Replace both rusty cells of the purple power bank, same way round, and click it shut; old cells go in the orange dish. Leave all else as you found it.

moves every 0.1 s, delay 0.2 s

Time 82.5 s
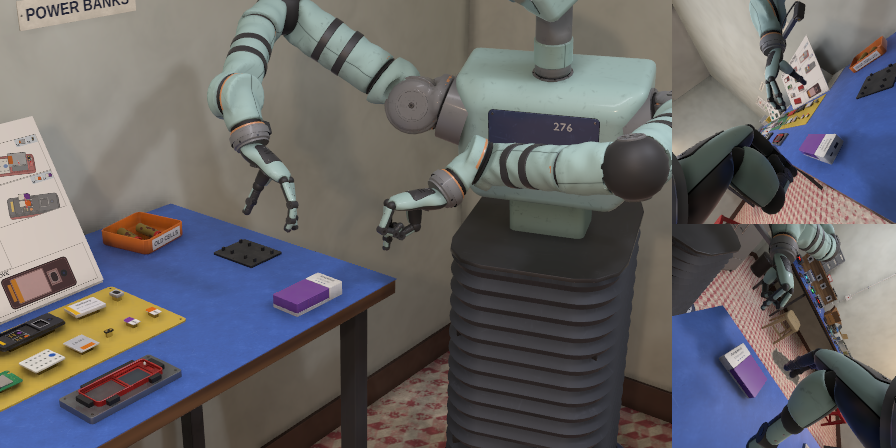C523 R473646609484597483576501435080t512490603i518589604m503589605e476578696 L520657606462591483582542538000t518463567i515462604m505464562e605611567

done
